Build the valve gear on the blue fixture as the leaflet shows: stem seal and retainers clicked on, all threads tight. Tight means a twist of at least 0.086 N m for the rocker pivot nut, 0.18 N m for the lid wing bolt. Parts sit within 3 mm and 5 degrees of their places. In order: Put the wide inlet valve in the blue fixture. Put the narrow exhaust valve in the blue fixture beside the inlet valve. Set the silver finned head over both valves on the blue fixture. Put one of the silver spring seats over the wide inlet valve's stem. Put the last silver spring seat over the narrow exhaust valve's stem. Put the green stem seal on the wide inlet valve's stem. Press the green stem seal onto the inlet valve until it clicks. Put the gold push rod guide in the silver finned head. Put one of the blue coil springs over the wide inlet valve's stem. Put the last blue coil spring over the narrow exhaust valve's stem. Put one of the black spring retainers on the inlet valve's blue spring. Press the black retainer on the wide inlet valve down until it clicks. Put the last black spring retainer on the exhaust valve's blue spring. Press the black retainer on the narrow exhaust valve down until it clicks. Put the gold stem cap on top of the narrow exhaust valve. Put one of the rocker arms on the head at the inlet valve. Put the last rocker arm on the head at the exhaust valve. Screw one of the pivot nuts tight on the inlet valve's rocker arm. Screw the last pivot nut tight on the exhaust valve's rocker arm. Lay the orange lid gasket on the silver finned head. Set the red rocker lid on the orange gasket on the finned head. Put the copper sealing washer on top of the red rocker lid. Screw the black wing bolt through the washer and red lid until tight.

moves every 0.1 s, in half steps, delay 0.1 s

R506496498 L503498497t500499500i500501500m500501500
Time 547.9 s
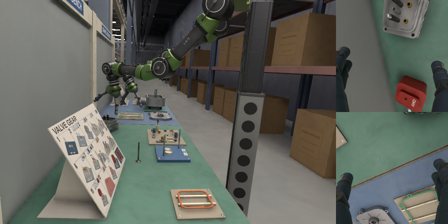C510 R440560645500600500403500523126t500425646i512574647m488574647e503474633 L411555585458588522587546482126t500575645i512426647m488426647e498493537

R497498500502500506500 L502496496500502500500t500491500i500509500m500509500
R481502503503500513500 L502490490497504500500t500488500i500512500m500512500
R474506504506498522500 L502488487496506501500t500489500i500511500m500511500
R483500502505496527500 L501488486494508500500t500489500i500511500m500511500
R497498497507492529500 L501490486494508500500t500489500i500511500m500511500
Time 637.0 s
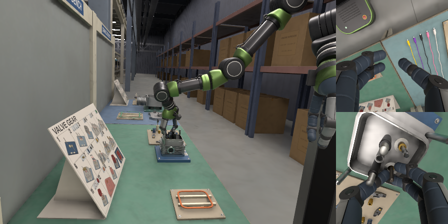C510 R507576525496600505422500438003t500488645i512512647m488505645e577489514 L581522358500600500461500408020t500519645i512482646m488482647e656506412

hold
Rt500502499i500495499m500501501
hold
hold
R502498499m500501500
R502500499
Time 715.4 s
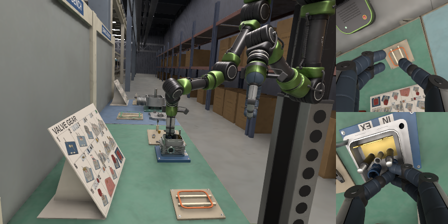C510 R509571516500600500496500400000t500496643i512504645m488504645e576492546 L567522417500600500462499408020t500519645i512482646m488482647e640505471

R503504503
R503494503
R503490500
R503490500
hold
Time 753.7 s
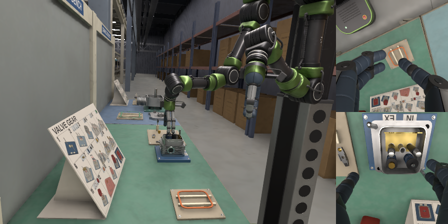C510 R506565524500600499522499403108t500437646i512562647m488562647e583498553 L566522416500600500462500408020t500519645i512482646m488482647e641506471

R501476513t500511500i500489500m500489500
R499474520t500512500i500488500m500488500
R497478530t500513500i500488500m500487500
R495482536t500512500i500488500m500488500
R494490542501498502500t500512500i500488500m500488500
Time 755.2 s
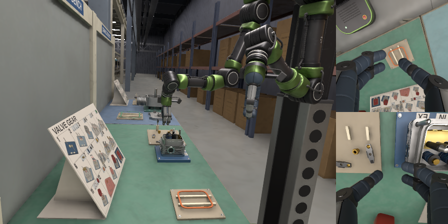C510 R502564546500600499525499403029t500477645i512523647m488522647e586500562 L566522416500600500462500408020t500519645i512482646m488482647e641506471

R496526541501498502500t500501500i500499500m500499500
R495528539t500499500
R495530539
R495532536
R495532534
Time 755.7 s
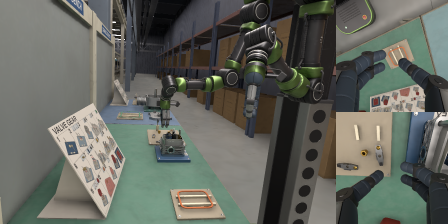C510 R501570554500600500526500403027t500477646i512522647m488521646e586501564 L566522416500600500462500408020t500519645i512482646m488482647e641506471

R495534531500498500500
R495534528
R498534525
R500532521
R500530516
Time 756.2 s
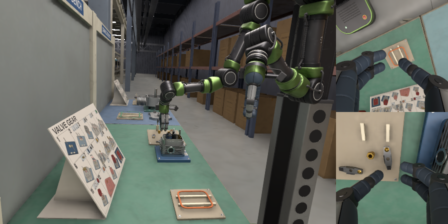C510 R499578560500600500526500404027t500477646i512522647m488521646e585500566 L566522416500600500462500408020t500519645i512482646m488482647e641506471

R501528513
R499524508
R500520506
R501516504
R503514503
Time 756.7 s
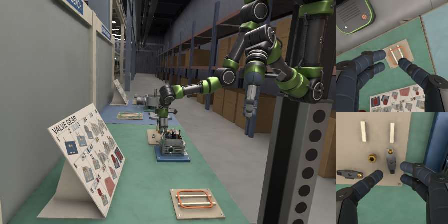C510 R499583562500600500526500404027t500477646i512522647m488521646e583500566 L566522416500600500462500408020t500519645i512482646m488482647e641506471

hold
hold
hold
hold
R499518498
R496538498
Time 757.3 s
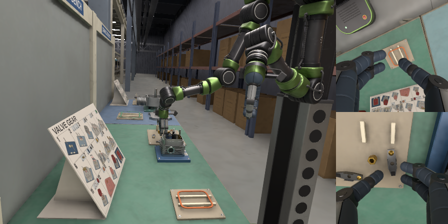C510 R499585562500600500526500404027t500477646i512522647m488521646e583500566 L566522416500600500462500408020t500519645i512482646m488482647e641506471

R496552498
R497552500
R500542500
R501530502
R504516502
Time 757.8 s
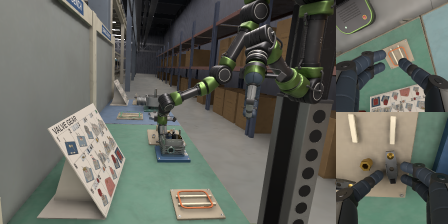C510 R498594562500600500526500404027t500477646i512522647m488521646e576497564 L566522416500600500462500408020t500519645i512482646m488482647e641506471

hold
hold
hold
hold
Rt500504500i500496500m500496500
Rt500505500i500495500m500495500
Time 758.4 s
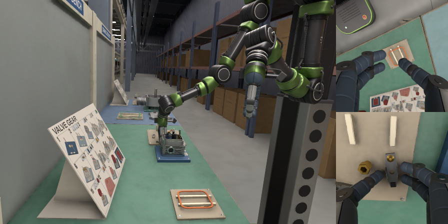C510 R498596562500600500526500404027t500477645i512522647m488521646e575496564 L566522416500600500462500408020t500519645i512482646m488482647e641506471

Rt500505500i500495500
Rt500505500i500495500m500495500
Rt500505500i500495500m500495500
Rt500501500i500499500m500499500
Rt500504498i500497499m500498499
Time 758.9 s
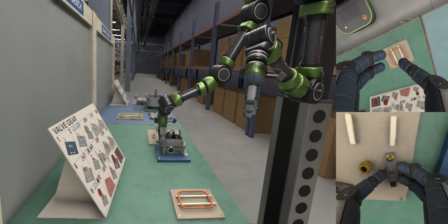C510 R498596562500600500526500404017t500482646i512516647m488516647e575496564 L566522416500600500462500408020t500519645i512482646m488482647e641506471

hold
Rt500506498i500496498m500496498
hold
hold
R501490502
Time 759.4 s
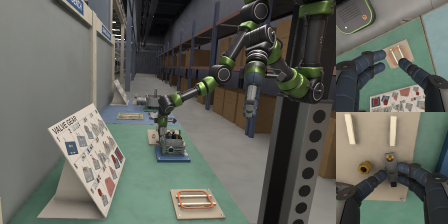C510 R498596562500600500526500404016t500483645i512516647m488516646e575496564 L566522416500600500462500408020t500519645i512482646m488482647e641506471

R501480502
R501464502
R501456502
R503464500
hold
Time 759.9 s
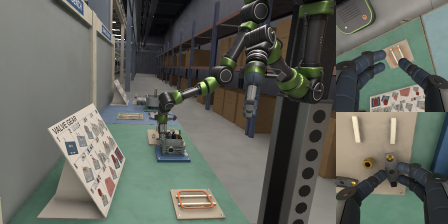C510 R498591562500600500526500404016t500483645i512516646m488516646e578498565 L566522416500600500462500408020t500519645i512482646m488482647e641506471

R503492500
hold
hold
hold
R503470495
